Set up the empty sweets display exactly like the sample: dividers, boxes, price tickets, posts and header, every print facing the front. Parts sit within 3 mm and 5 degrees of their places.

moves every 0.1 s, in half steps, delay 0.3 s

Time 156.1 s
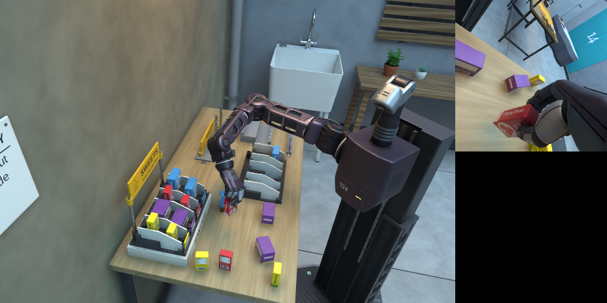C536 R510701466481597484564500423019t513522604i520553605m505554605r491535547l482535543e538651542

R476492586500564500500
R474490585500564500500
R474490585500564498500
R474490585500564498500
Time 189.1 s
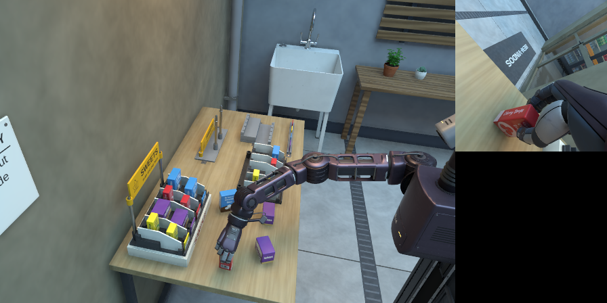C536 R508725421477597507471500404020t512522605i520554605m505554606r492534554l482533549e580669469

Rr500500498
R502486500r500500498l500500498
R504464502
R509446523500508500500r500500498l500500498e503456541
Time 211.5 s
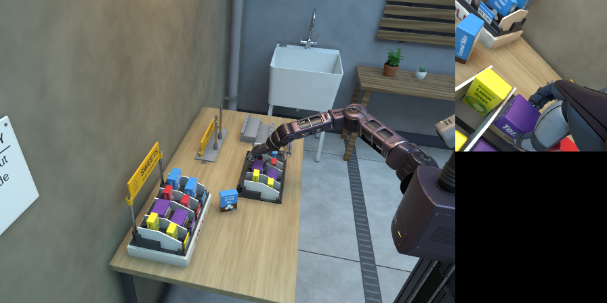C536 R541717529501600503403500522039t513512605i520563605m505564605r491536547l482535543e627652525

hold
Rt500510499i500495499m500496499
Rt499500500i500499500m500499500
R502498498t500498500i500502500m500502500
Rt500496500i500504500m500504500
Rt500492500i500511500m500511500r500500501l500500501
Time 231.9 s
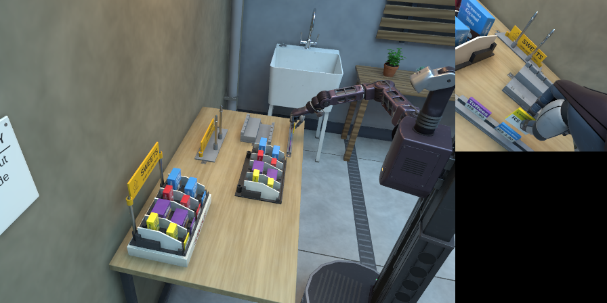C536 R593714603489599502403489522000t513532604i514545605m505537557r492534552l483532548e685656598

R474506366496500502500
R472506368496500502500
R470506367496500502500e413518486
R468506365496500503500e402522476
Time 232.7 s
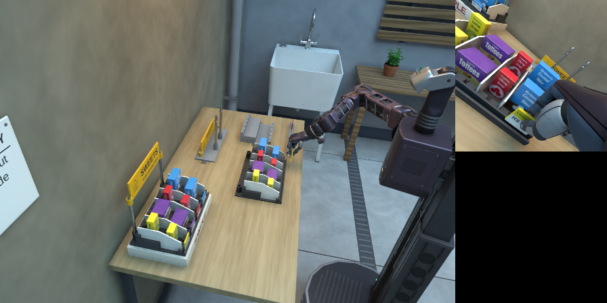C536 R581717549485599497404486523000t513532604i514545605m505537557r492534552l483532548e656663594

R463506371498500504500e385486418
R464506379e392462410
R467506391498498502500e407452406
R477516425e438470428
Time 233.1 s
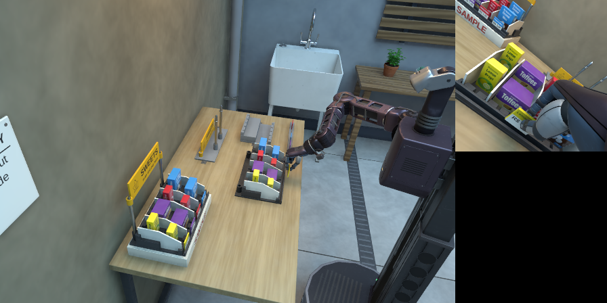C536 R573718523484599495404486523000t513532604i514545605m505537557r492534552l483532548e632665580

R487524458e467492456
R496520483500500502500
hold
hold
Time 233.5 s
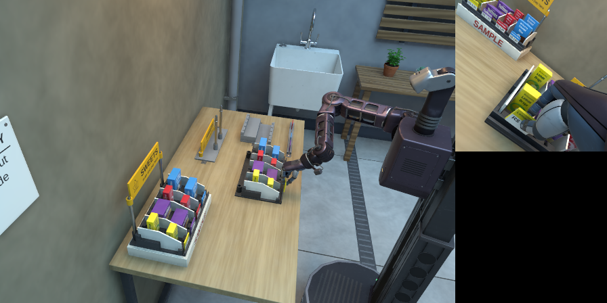C536 R568721507483598494404485523000t513532604i514545605m505537557r492534552l483532548e618659565

hold
hold
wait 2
R502500500
hold
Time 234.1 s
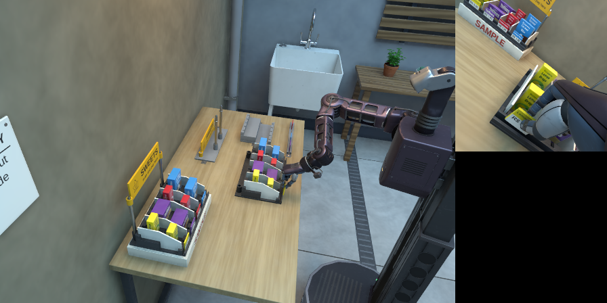C536 R568723506483598494404484523000t513532604i514545605m505537557r492534552l483532548e618660565

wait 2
R496508500496500500500
R492514503492500499500
R492514503
R492510501
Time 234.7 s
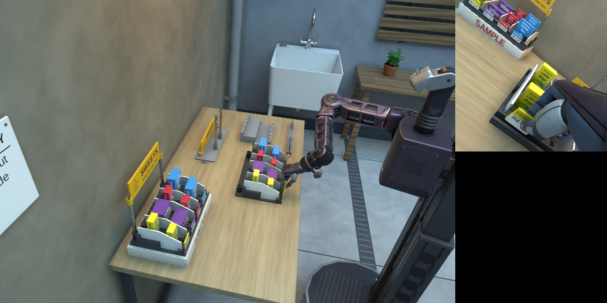C536 R568723506483598494404485523000t513532604i514545605m505537557r492534552l483532548e618661565

R496510500500502500500
R498512498500504500500
R500512496506508497500
R499512492513508493500
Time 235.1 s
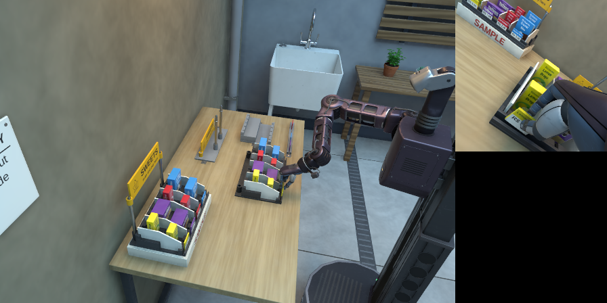C536 R566726507483598490404486523000t513532604i514545605m505537557r492534552l483532548e619663566

R497512490517504490500
R497512490519502490500
R499508492
hold
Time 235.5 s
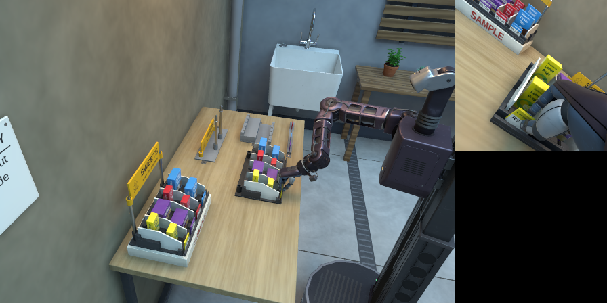C536 R566728507486599496405487527000t513532604i514545605m505537557r492534552l483532548e616664561

hold
hold
Rt500503499i500497499
Rt499500500i500499500
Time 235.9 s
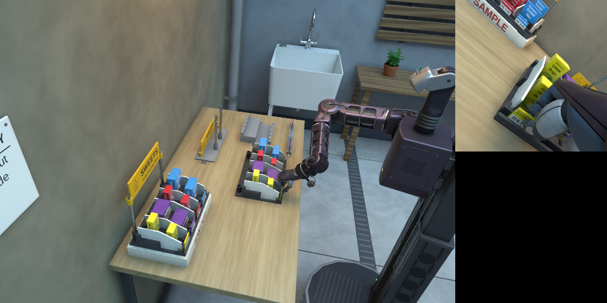C536 R565730506489599503404489527000t513533604i514545605m505537557r492534552l483532548e614664558

Rt500498500i500502500
Rt500496500i499504500
Rt500494500i499507499m500500501r500500501l500500501
Rm500499503r500500502
Rt500498501l499501502
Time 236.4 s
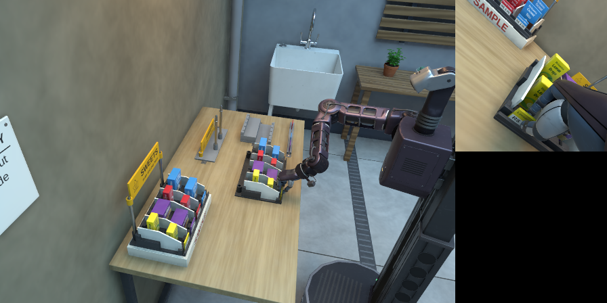C536 R565730506489599503404489527000t512530604i514547606m505537557r492534552l483532548e614664558

Rm500499503r500500502l500500501
R502498498m500500502l500500501
R504498498r500500502l500500501
R504486497m500501501e496476498
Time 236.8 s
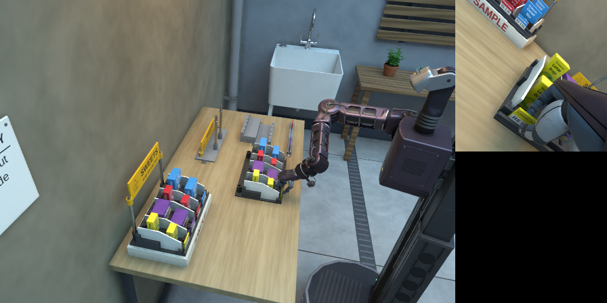C536 R565730506489599503404489527005t512526605i513552605m505536561r492534554l482532549e614664558

R502466496e493448493
R502438502
R505414511e507398505
R513420544e527402529
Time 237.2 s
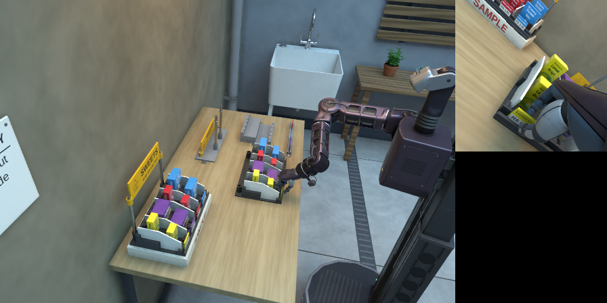C536 R566727506489599503404489527006t512526605i513553605m505537562r492534556l482532550e614659558

R523454589502498498500
R533490625
R536506639500498498500t500499500
R538512639500498500500
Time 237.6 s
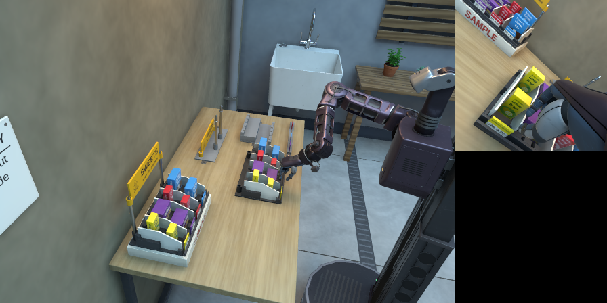C536 R568713515490599503404489526006t512527605i513553605m505537562r492534556l482532550e619643564

R536512637500498500500
R536512635500498500500e612506572
R536512635500498500500e616510560
R536512635500498500500e615520550
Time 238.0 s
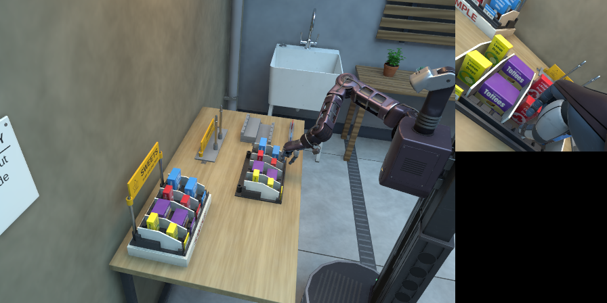C536 R576715543490599503404489525006t512526605i513553605m505537562r492534556l482532550e640645585

R536512637500498498500e612528540
R534512633e601530528
R531514625502498500500e581524516
R526518602e557520509
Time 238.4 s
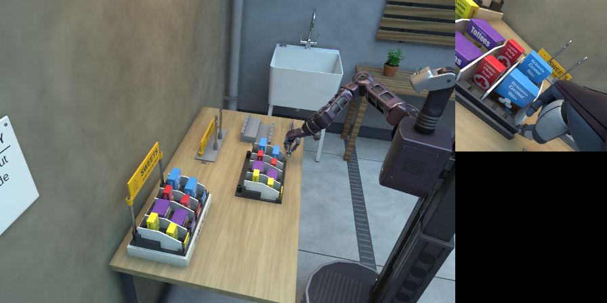C536 R583718572490600502403490523007t512526605i513553605m505537562r492534556l482532550e664648596

R516524566e532524506
R508522533e512514501
R505516511
hold
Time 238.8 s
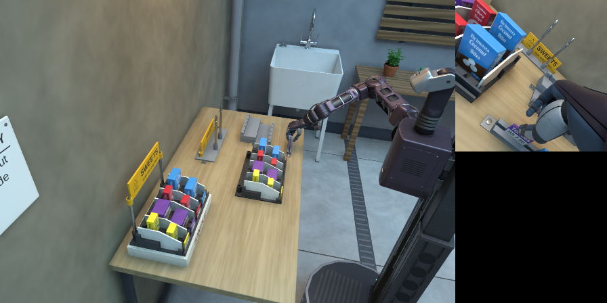C536 R589721593490599502403490522007t512526605i513553605m505537562r492534556l482532550e676653598

hold
hold
hold
hold
R498500496
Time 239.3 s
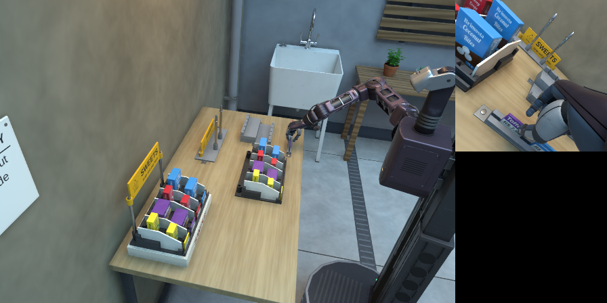C536 R589723594490599503403490522007t512526605i513553605m505537562r492534556l482532550e676654598

hold
R498498496
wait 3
R500514498t500507500i500497501
R502528498
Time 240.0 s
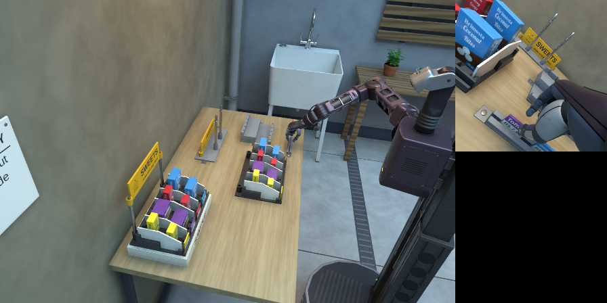C536 R589723594490599503403490522007t512526605i513553605m505537562r492534556l482532550e676654598

R502532498500498502500t501507499i501495500
R502526498t501507500i501493500
R500516498t500505500i501494500
Rt500503500i501494500
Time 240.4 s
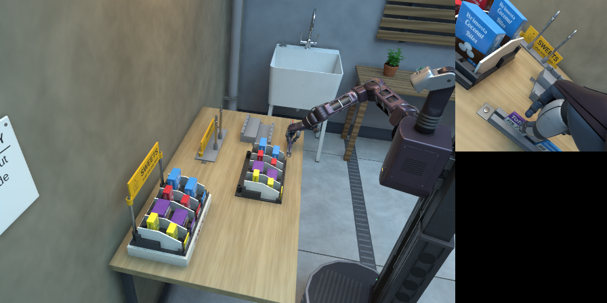C536 R589728594490599503403490522000t512532605i513550606m505537562r492534556l482532550e675656598

Rt500505497i501493497m500500499r500500499l500501499
Rt501509496i501491496m500500497r500500497l501500498
hold
Rt501510497i501491497m500500497l501500498
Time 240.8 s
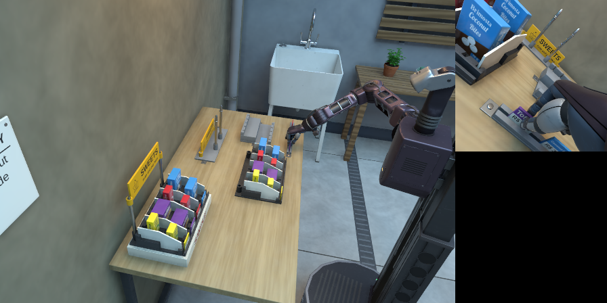C536 R589730594489599503403489521000t512533605i514546606m505537562r492534556l482533550e675657598

Rm500500497r500500498l500500498
Rl501499500
hold
R500498498
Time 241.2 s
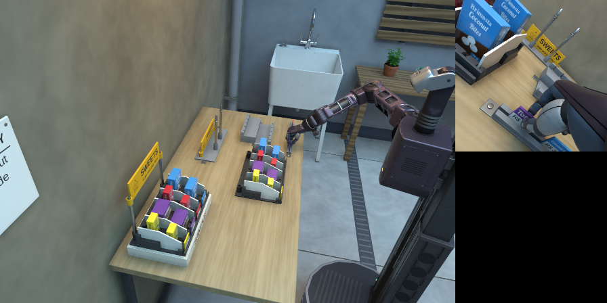C536 R589730594489599502403489521000t513535605i513547606m505537558r492534552l483533547e675657598

Rt501508498
hold
hold
hold
hold
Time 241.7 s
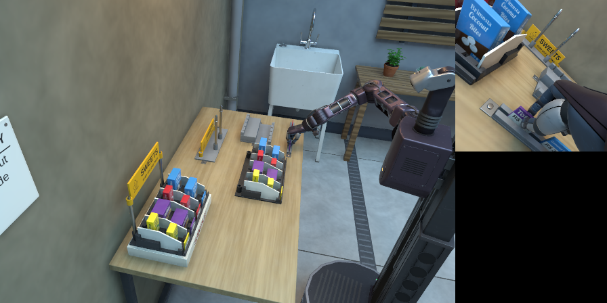C536 R589730594489599503403489521000t513534605i513546606m505537557r492533552l483532548e675657598

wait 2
R500476498
R500450496
R499422488
R498412469498500500500
R492440429498500502500e494472497
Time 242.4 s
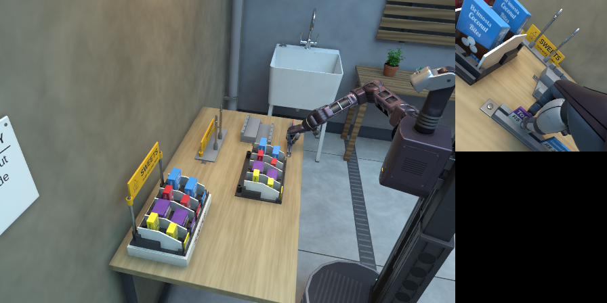C536 R589727594489599503403489522000t513534605i513546606m505537557r492533552l483532548e676655598

R488482386496500503500
R482506365496500503500
R476510362494500503500
R472510362494500503500
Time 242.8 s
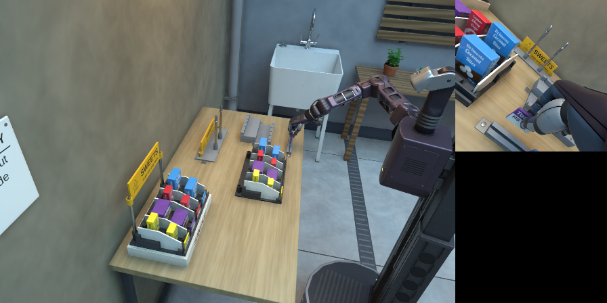C536 R588714585488599502403488522000t512534605i513546606m505537557r492533552l483532548e675650598

R468512363494500503500e397522471
R464512365496498503500e388518460
R460512366496498503500
R459510374496500503500
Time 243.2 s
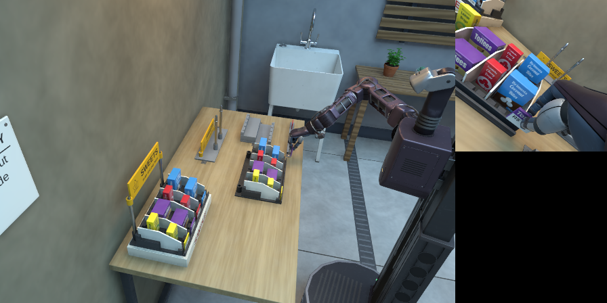C536 R583716557486599498403487522000t512534605i513546606m505537557r492533552l483532548e657655594

R461510391496500503500e410526441
R471520424496500503500e439522454
R483528458
R496522483
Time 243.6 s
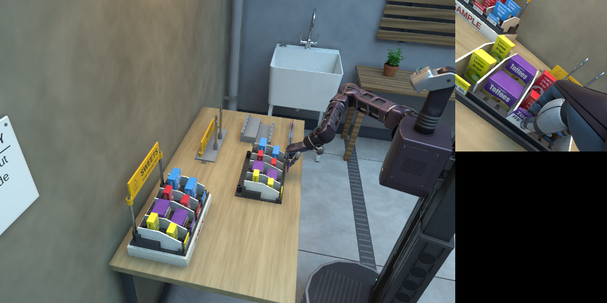C536 R574718531484599495404486523000t512534605i513546606m505537557r492533552l483532548e636660583

hold
hold
hold
R500500498
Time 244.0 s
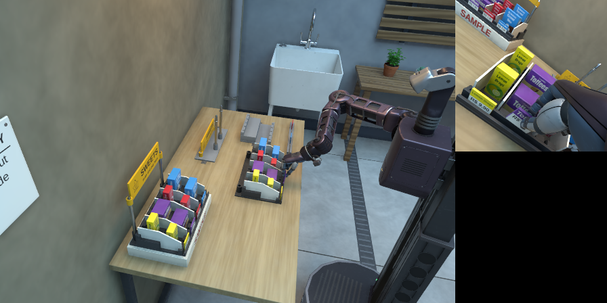C536 R571722523483598493404485523000t512534605i513546606m505537557r492533552l483532548e631663579

hold
R500500500
hold
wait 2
R498506498497500496500
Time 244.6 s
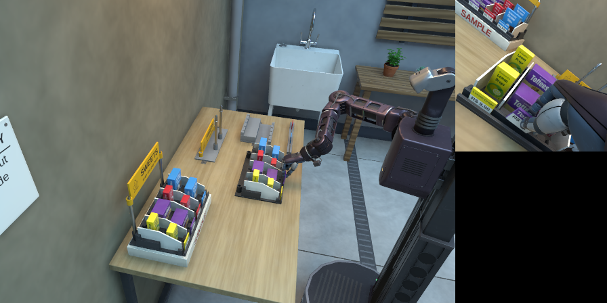C536 R571722524483598493404485523000t512534605i513546606m505537557r492533552l483532548e632663579

R496514500493500491500
R494514501
R494510499
R496510498500502500500
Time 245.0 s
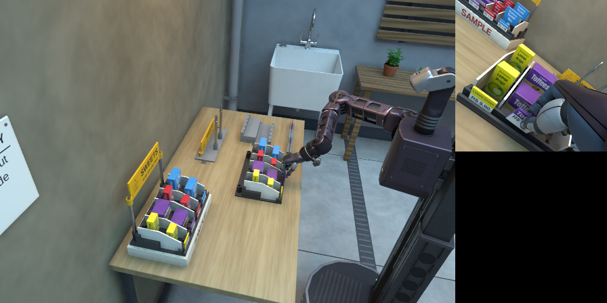C536 R571724524485598491403488523000t512534605i513546606m505537557r492533552l483532548e632664580

R498512498500504500500
R499512494506506499500
R499512492514508500500
R499512490522506505500
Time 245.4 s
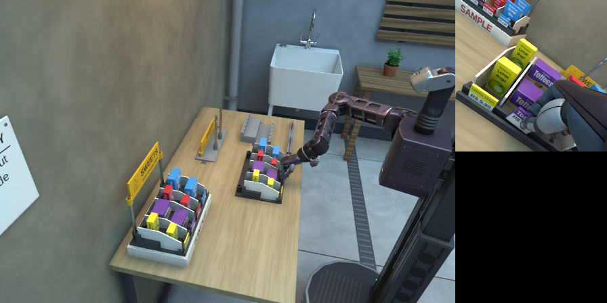C536 R570726524487599490404489524000t513534605i513546606m505537557r492533552l483532548e631665579

R501512488523504507500e468494468
R501508492
R500502496506500503500
R500500498502500500500
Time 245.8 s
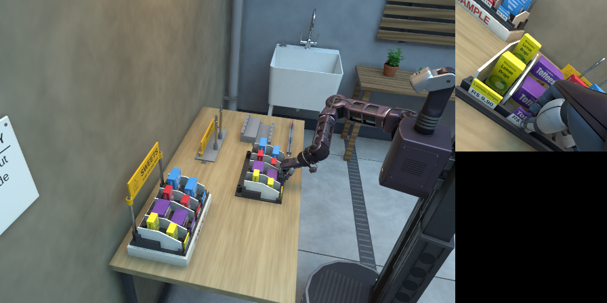C536 R570729523484599502405484527000t512534605i513546606m505537557r492533552l483532548e626666574

hold
R500500498
Rt501504499i501495499
Rt501500500i500499500
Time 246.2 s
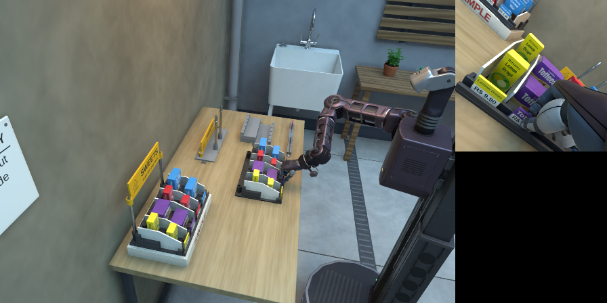C536 R570729523484599505405483526000t512534605i513546606m505537557r492533552l483532548e625666573

Rt500498500i500502500
Rt500496500i500504500
Rt500491499i499508499m500500501r500500501l500500501
Rm500500502r500500502
Rt500495499i499503499l499501502
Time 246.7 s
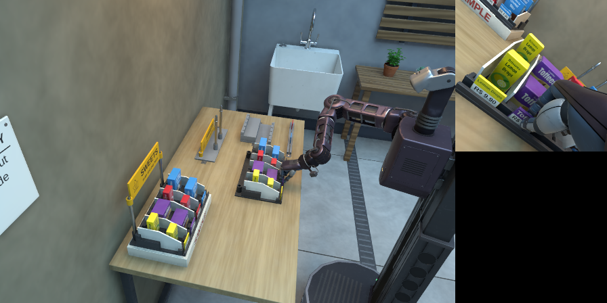C536 R570729523484599505405483526000t513532605i513548606m505537557r492533552l483532548e625666573

Rt500499500m500500502r500500502l500501501
Ri500499500m500500502l500501501
R504498497t500501500i500499500
R504486497m500500502r499500501e498486500
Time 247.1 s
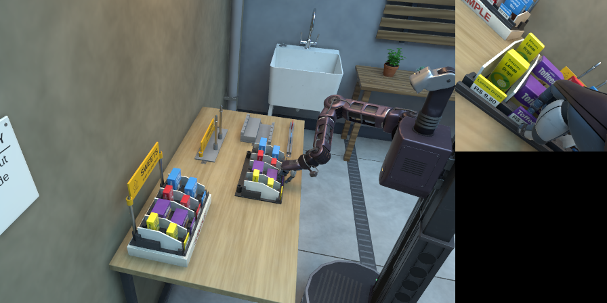C536 R570729523484599505405483526008t512525604i513554605m505537559r492533554l482532549e625666573

R502466496e494458499
R500440502
R501416508m500500501
R502410536e527408523
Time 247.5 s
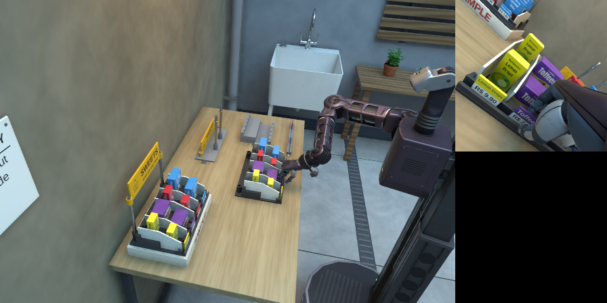C536 R570728523484599505405483527006t513526605i513553605m506537561r492533555l483533550e625662573

R503424577500500498500
R505452611
R509484630498498498500
R510506636e596498560
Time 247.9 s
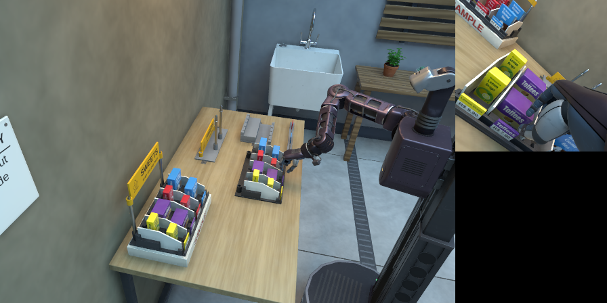C536 R570712528483598505405483526006t513526604i513553605m506537562r491533555l482533550e630646578

R512512638500498498500
R516512633
R520514635500498498500
R524514636
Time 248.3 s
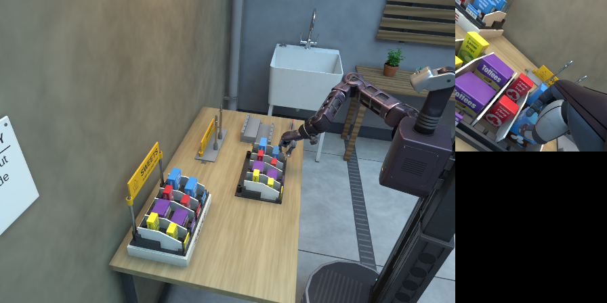C536 R572709555485599504405484526006t513526604i513553605m506537562r491533555l482533550e650645591

R528512634500500498500
R532512635500500498500e563518516
R535512631500498498500e551526512
R541514632e543528509
